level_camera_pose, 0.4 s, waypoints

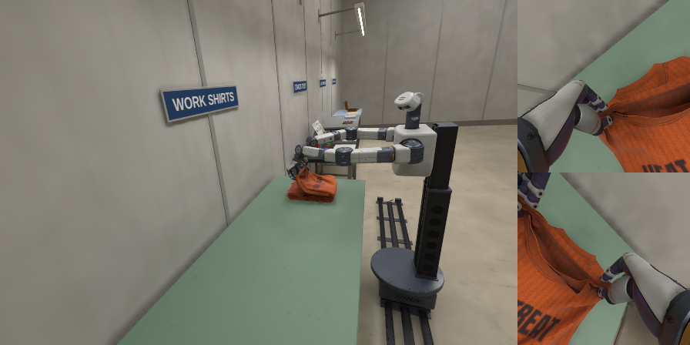R 298 631 1779, 20 98 -6, -94 21 28, 1, tips 12 35 125, 21 49 125, 8 52 127, -13 47 122, -27 49 109. L 196 631 1600, 19 98 -8, 91 -20 -35, 1, tips 19 -32 124, 21 -49 125, 3 -46 125, -13 -47 122, -28 -49 109. Base. Camera 795, -4 33 94, 99 11 0
R574658695520598494406521528001t500500500i500500500m500500500r500500500l500500500 L549658650519598492591480465001t500500500i500500500m500500500r500500500l500500500 B500500500

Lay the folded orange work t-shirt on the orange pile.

R572663696518598494406519528000t507537482i498480490m497487494r500501500 L546663651515599494592484465000t500470488i498520490m503509495
